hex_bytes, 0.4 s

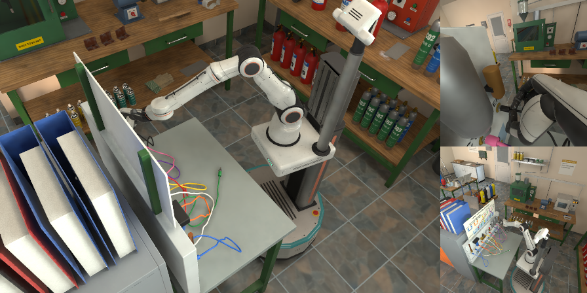R -459 1223 1079, -54 74 -39, -58 0 81, 0, tips 25 54 154, 27 75 156, 9 61 93, -14 58 83, -30 58 75. Base. Camera 1409, 1 77 64, 100 -1 0

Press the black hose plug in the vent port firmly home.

8397E581F800800800FFF8008008008008008008008227DF8048187E57FD8067F47FD7FF7FD
